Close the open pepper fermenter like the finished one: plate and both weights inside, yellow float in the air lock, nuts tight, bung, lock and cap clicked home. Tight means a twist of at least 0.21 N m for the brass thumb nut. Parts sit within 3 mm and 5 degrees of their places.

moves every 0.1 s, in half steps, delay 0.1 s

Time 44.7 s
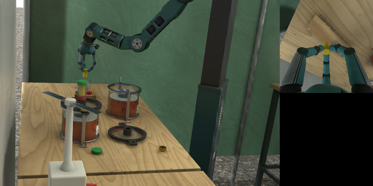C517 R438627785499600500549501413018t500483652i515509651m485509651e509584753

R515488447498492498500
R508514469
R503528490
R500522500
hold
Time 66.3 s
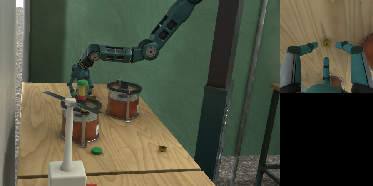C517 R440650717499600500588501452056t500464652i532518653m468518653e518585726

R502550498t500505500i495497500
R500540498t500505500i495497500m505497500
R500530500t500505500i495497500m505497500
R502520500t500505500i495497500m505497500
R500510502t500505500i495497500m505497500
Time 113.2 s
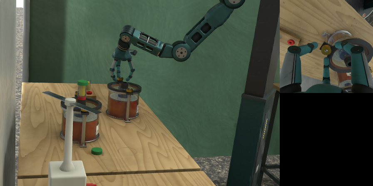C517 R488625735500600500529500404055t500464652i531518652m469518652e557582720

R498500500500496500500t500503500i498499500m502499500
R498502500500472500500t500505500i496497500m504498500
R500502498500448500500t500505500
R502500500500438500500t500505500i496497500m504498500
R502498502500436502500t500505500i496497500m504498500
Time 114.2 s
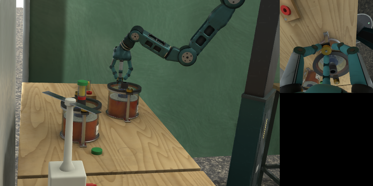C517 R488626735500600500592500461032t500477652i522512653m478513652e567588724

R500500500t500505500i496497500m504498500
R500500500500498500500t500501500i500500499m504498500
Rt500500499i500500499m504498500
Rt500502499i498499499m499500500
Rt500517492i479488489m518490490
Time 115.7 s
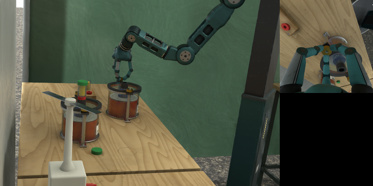C517 R488626736500600500555500416021t500482651i517510651m483510651e561585721

R502498498500570500500
R500498500500570500500m541477461
R500498502500566498500
R502498502500560498500
R502498502500552500500
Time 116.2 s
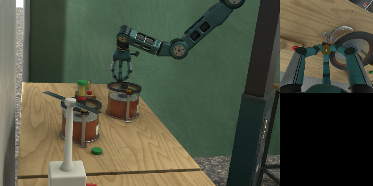C517 R487626736500600501498501400021t500481652i517510651m485508650e552578719

R504498499498542500500
R505498497498526500500i456474458m538477462
hold
hold
R505498493t500528482i462478471m532481474
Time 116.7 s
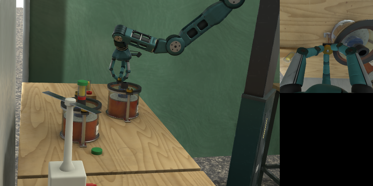C517 R487626737500600500479500402020t500484651i520511652m486508650e549576720

Rt500510495i485491493m512493493
R505496493t500499500i500500501m500500501
Rt500499500i501500500m499500500
Rt500499500i501501500m499500500
Rt500500499i501501499m499500499
Rt500496499i504502499m496502499
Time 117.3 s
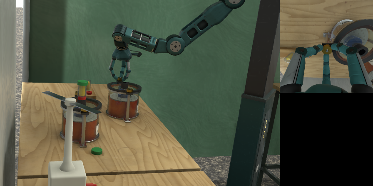C517 R487625736500600500477500403027t500479652i521512653m483510651e549575720

Rt500488499i509505500m488507500
Rt500481500i511506501m484509501
Rt500487500i507504500m489507501
Rt500495501m495503501
hold
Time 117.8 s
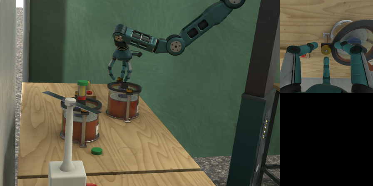C517 R488625736500600500478500403057t500462652i532518652m468518652e549576720

hold
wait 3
R500498500
R500482500
R500466500500498500500
R497464496500490500500
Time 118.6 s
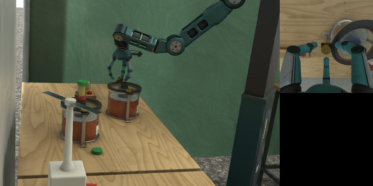C517 R487621736500600500478500402057t500463652i532518652m468518652e549575720

R492470491502478500500
R489472478502460500500
R490472463500444500500
R492476453500436500500
R495478444500434500500
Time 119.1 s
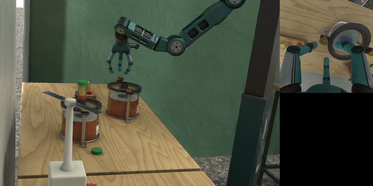C517 R485614730500600500513500401057t500463652i532518652m468518652e551577716

R496480444500436500500
R497482447500440500500
R498486460500454500500
R499492474498472500500
R500498488498486500500
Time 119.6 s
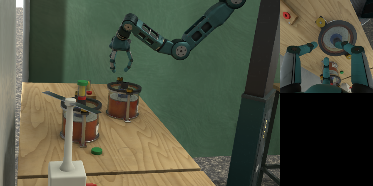C517 R484610716500600501561501421057t500463652i532518652m468518652e554579712

hold
R500500500
hold
hold
B508500494
B521500483
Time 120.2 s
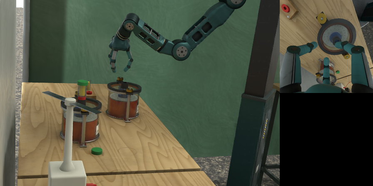C517 R484609715499600500564500423057t500463652i532518652m468518652e554580713

B535499472
R488506511 B546499463
B554498457
R494504508499500498500 B558498453
B558498453
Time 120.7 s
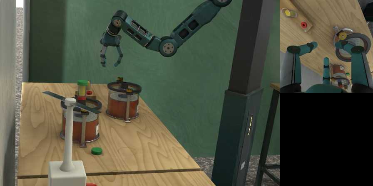C517 R466610747500600500553500415057t500463652i532518652m468518652e533579737

B554498456
B546498461
B535499471
B522499483
R504496491 B509500494
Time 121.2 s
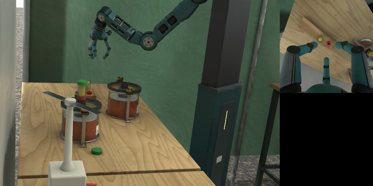C517 R451610785500600500540499408057t500463652i532518652m468518652e518579761

hold
hold
hold
hold
hold
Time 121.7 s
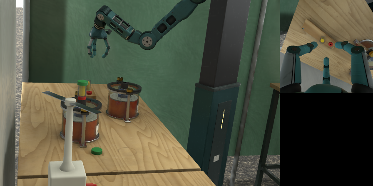C517 R452609783500600500540500408057t500463652i532518652m468518652e518579761

hold
hold
hold
R501508488500488500500
R494524480500474500500
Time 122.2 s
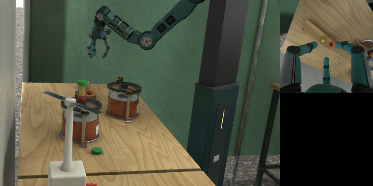C517 R451609784500600500541500409057t500463652i532518652m468518652e518580761

R490542467500456500500
R487556453500442500500
R488566443500432500500
R489570440500428500500
R490578442499430503500
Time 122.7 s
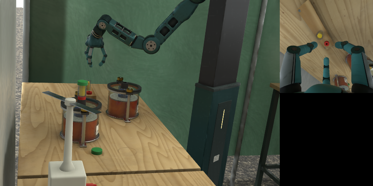C517 R448624772501600500580500440057t500463652i532518652m468518652e526585757

R490580451499438503500
R493570470498460501500
R497554486498480501500
R500530496
R501510497
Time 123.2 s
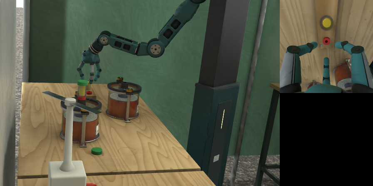C517 R446642763500600500597500476057t500463652i532518652m468518652e529588756

hold
hold
R499526503t500503500i498499500m502499500
R500552504t500505500i496498500m504498500
R500554504t500505500m504498500
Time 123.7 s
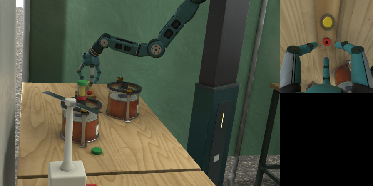C517 R447646763500600500597500476055t500464652i531518652m469518652e529588756

R499544503t500505500i496498500m504498500
R501532502t500505500i496498500m504498500
R503522501t500505500i496498500m504498500
R500512500t500505500i496498500m504498500
R500504500t500505500i496498500m504498500
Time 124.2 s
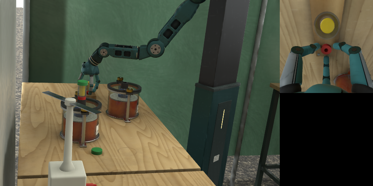C517 R447656763500600500597500476040t500473652i525514652m475515652e529587756

Rt500505500i496498500m504498500
Rt500505500i496498500m504498500
Rt500505500i496498500m504498500
Rt500505500i496498500m504498500
Rt500499500i499499500m501500500
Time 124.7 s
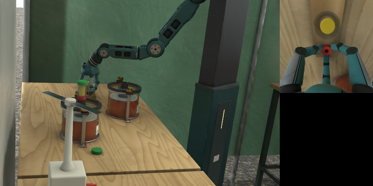C517 R446656763500600500597500476028t500479653i520512653m480512653e529587756

Rt500515492i482490490m519489489
Rt500530482i466480474m535480473
R500496500t500539472i457475458m544475458
R500480500i457475459m543475460
R504460498t500536474m541476462
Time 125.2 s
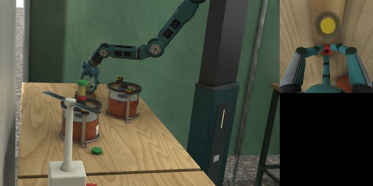C517 R446653763500600500597500476022t500485650i520512652m484509650e529587756

R512436489t500534476
R523418474t500527482i458476465m536480470
R542416451t500523486i462478471m532482476
R561422432t500526483i458476465m536480471
R572430422t500530480i454474457m539479466
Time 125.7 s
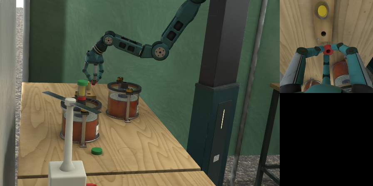C517 R455634753499600500597501476022t500485650i521512652m484509650e537592753

R574434421t500531478i453473454m541478463
R575438420i453473455m541478463
R577440419i454474456m541479463
R579442418m541479464
R581446417t501531479m541479464
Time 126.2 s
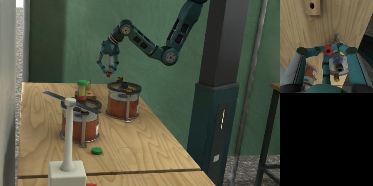C517 R476617731499600500597501476021t500485649i521512652m484509650e546595745

R581452417m541479464
R576458422499498498500t501530479m541480464
R561476436t501530479m541480464
R544496454t501530479m541480464
R525518475t501528481i455475459m540482467
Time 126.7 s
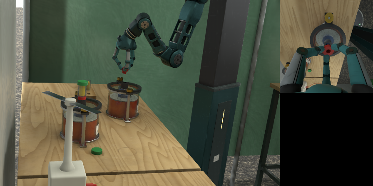C517 R494608713499600500597501477021t500485649i521512652m484509650e551595738

R509532491t501523486i460477467m535485475
R502524499t501520489i463479471m532488479
R498508501t501520489i460478468m532488479
Rt501520489m532488479
Rt501521488i460478467m532488479
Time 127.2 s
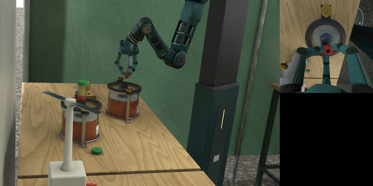C517 R495613712500600500597500477022t500484650i521512652m484509650e553596740

Rt501521488m532488479
R496506500501500497500t501521489i460478467m532489480
R493512499502500495500t501521489m532489480
R490512498502500495500t501521488i460477466m532489479
R492512497503500496500t501521488m532489479
R495512498t501521488m532489479
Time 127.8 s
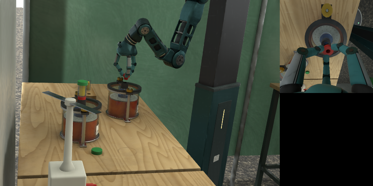C517 R493615711503600501597497476022t500484651i521512652m484509651e552595739

R497510499501500497500t501520488i459477465m532489479
R497510499t501520489i459477465m532489480
R497510499t501520489i459477465m532490480
R500512500t501520489m532490480
R501514502t501520489i459477464m532490480
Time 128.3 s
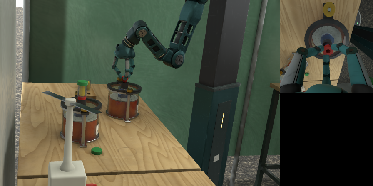C517 R493618711505600502597496476022t500484651i520512652m484509651e552595739

Rt501520489i459477464m532490480
R500504500t501522487i458477463m534489478
Rt501525484i455475456m538486473
Rt501529481i453474452m541484468
R499506498t502530480i454474454m542483466
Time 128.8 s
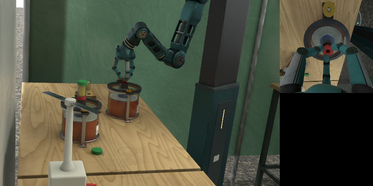C517 R493619711505600502597496476022t500485651i520512652m484509650e552595740

R500512500t502529480m542483466
R500520500t502529480m542484466
R500528500t502529481m542484467
R500532500t502528481i454474453m542484467
R500534500t500533476i455474460m540477463
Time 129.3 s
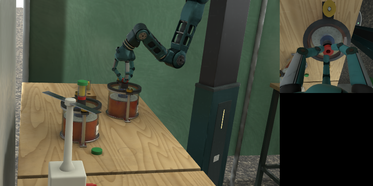C517 R493621711504600502597497476021t500485650i521512651m484509650e553596740

R500538500
R500540500
R500540500
hold
hold
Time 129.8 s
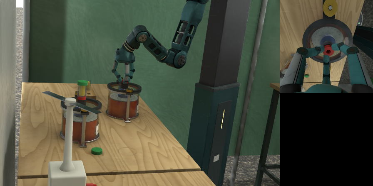C517 R493623711503600501597497476021t500486649i522512651m485509649e553596740

R500520500
R500508500
R500500500
R501494502
R501494502
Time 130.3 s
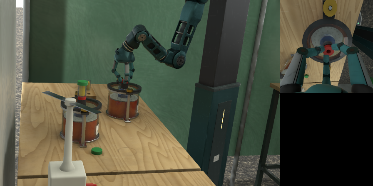C517 R493622711505600502597496476021t500486650i521512651m485509649e553596740

hold
hold
R501500502t500518490i473484484m524486485
R500502500t500501500i499500500m501500500
R500504500t500499500i501500500m499500500
Rt500499500i501500500
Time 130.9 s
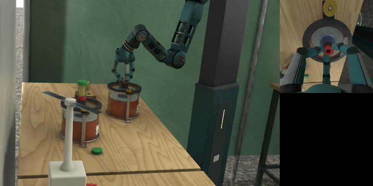C517 R493622711504600502597496476024t500484651i523513652m483510651e553596740

Rt500499499i501500499m499500499
R500500500t500498500i501501500m499501500
R501482502t500487501i507504500m491505501
R499462503t500480502i514508501m484510502
R488454515500504500500t500482501i511506500
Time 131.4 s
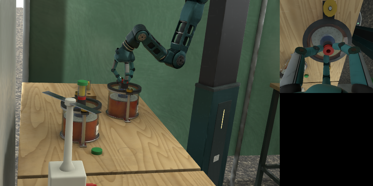C517 R493620711505600502597496476038t500475651i528516652m477513651e552595739

R472456533501508502500t500490501i505503500m492505501
R450476560499512503500i499500500
R432500585499516503500
R422516597501518502500
R421520600501518502500
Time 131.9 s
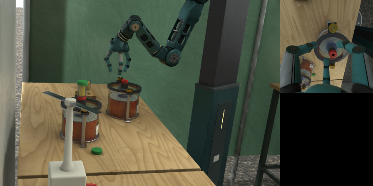C517 R478614729503600501593497464061t500461652i534520652m467519652e543593743

R423524599499518503500
R423528599500520504500
R423532599502520504500
R424534601502518504500
R426536600502516504500
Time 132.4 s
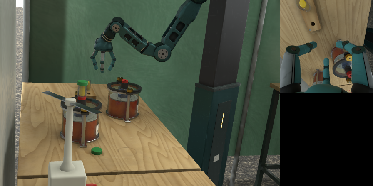C517 R460621754502600500586498450061t500461652i534520652m467519652e532589752

R428538599502516504500
R433544592499516503500
R443546580499514503500
R463546551502510504500
R484540522
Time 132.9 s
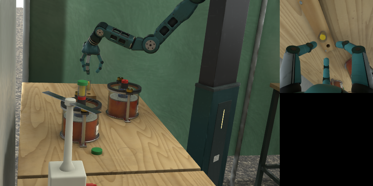C517 R442632779501600500578499438061t500461652i534520652m467519652e520581761

R496524505
R499508498
hold
hold
R502534499498500501500t500503500i498499500m502499500
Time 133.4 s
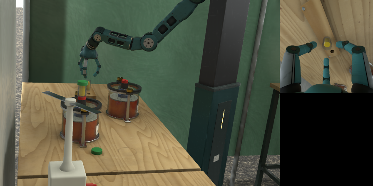C517 R441637781500600501578500437061t500461652i534520652m467519652e520581761

R503568496t500505500i496498500m504498500
R505572497t500505500i496498500
R501556497t500505500i496498500m504498500
R499542498t500505500i496498500m504498500
R500528500t500505500i496498500m504498500
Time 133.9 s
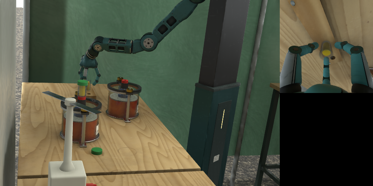C517 R442652780500600500578500437050t500468652i530517652m471517652e519581761

R502514499t500505500i496498500m504498500
Rt500505500i496498500m504498500
R500500500t500505500i496498500m504498500
Rt500505500i496498500m504498500
Rt500501500i496498500m504498500
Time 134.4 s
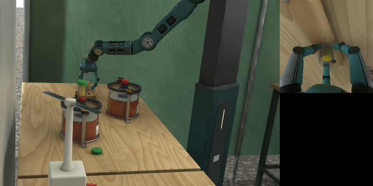C517 R442655780500600500578500437036t500475653i524514652m477514652e519580761

Rt500499500i496498500m504498500
Ri500500499m504498500
Rt500507497i493496497m506496497
Rt500521490i477487487m522487487
R500496500t500526487i469482480m529483480
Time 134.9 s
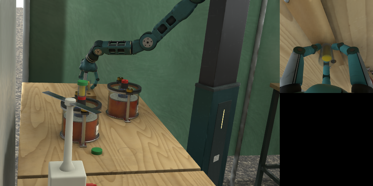C517 R442655780500600500578500437030t500477652i521512652m481511652e519580761

R500480500i470483481m528484481
R502458499
R506434490500498500500
R515418476500492500500m527484482
R535418450500484500500t500525487i469482480m529483480
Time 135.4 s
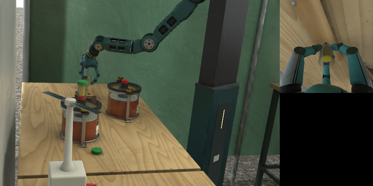C517 R443643778499600500579501438028t500478652i521512651m481511651e523584760

R554428426499476498500t500528485i465480476m533481477
R566434411501472497500t500531482i462479471m536480472
R571436406499470498500t500532480i461478469m537479470
R571440406499470498500
R571444406499468498500t500532481
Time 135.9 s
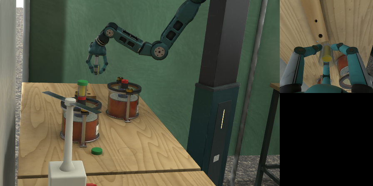C517 R458624757499600500591501458028t500478651i520512651m482511651e537592752

R572446406499468498500
R575448406499468498500
R577450405499468498500
R577450405499468498500
R576452408499468498500
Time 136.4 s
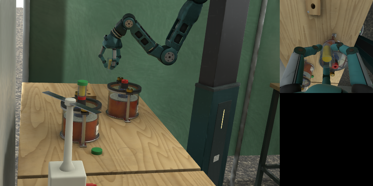C517 R480608729498600500600502490028t500478651i520512651m482511651e545594744

R572456413501470497500
R559474428501476497500
R544496445498482496500
R524520469498490496500
R509532491499496498500t500530483i463480473m535481474
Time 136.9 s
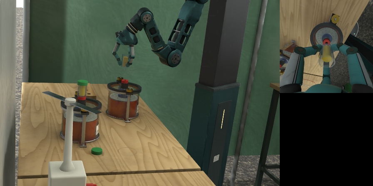C517 R494603712499600500600501510028t500478651i520512651m482511651e549594739

R502524499t500524488i469483480m529484481
Rt500523489i470484482m528485483
Ri470484481m528485482
Ri470485481m528485482
Ri470485481m528485482
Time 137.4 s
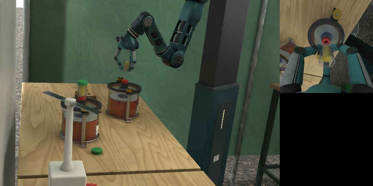C517 R494607711500600500599500511028t500478652i520512651m481511651e551595740

Ri470485481m528486482
R498502501i470485481m528486483
R496508502i470485481m528486483
R498512501i470485481m528486483
R498512501501500497500i470485481m528486483
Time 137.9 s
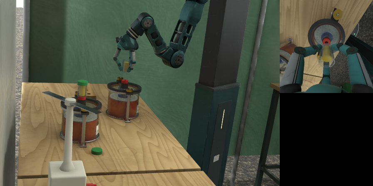C517 R494609712500600500599500511028t500478652i520512651m481511651e552596741

R498512501i470485481m528486483
R498510501i470485481m528486483
R498510501i470485481m528486483
R500510500i469485481m528486483
R501512502i469485481m528486483
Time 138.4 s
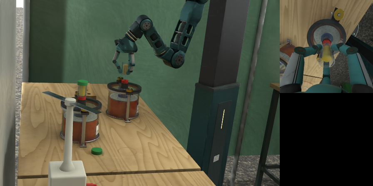C517 R494611712501600500599499511028t500478652i520512651m481511651e552596741

R501516502i469485481m528486483
R500514500t500524488i469485481m528486483
R500508500i469485481m528486483
Rt500527486i466483477m531484479
Rt500526486i467484478m531484480
